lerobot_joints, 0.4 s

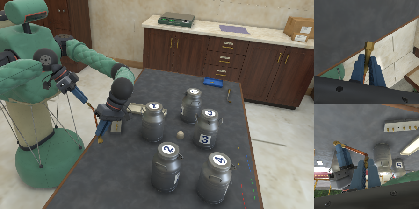R joints 95 65 -70 121 -96 78 -160, 729 -286 1049, 56 26 -79, -57 81 -14, 7. L joints 85 -6 -63 57 -85 94 43, 839 -329 949, -25 -42 -87, -29 -83 48, 11. Torso joints 463. Base. Camera 1339 -891 1563, -35 77 -54, 89 45 7
{"right_j1.pos": 94.6, "right_j2.pos": 64.7, "right_j3.pos": -69.9, "right_j4.pos": 121.0, "right_j5.pos": -96.5, "right_j6.pos": 77.6, "right_j7.pos": -160.5, "right_grip.pos": 6, "left_j1.pos": 84.9, "left_j2.pos": -6.4, "left_j3.pos": -62.6, "left_j4.pos": 57.1, "left_j5.pos": -85.0, "left_j6.pos": 94.4, "left_j7.pos": 43.1, "left_grip.pos": 10, "t1.pos": 463.0, "forward.pos": 0.0, "left.pos": 0.0, "turn_left.pos": 0.0}

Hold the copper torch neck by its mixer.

{"right_j1.pos": 93.9, "right_j2.pos": 64.5, "right_j3.pos": -69.8, "right_j4.pos": 120.9, "right_j5.pos": -97.0, "right_j6.pos": 77.2, "right_j7.pos": -154.4, "right_grip.pos": 0, "left_j1.pos": 84.9, "left_j2.pos": -6.4, "left_j3.pos": -62.7, "left_j4.pos": 57.0, "left_j5.pos": -85.0, "left_j6.pos": 94.4, "left_j7.pos": 43.1, "left_grip.pos": 0, "t1.pos": 463.0, "forward.pos": 0.0, "left.pos": 0.0, "turn_left.pos": 0.0}
